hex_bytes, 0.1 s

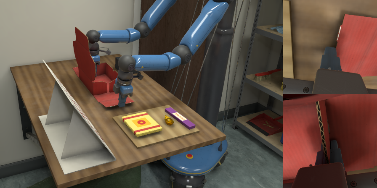R -240 721 1680, -1 100 0, -44 0 90, 6. L -57 711 1316, -8 98 16, -45 -18 88, 0. Base. Camera 738, 2 44 90, 100 -5 0

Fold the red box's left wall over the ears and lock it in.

800800800800800800FCE8038277C471B7F27F6FFA800800800
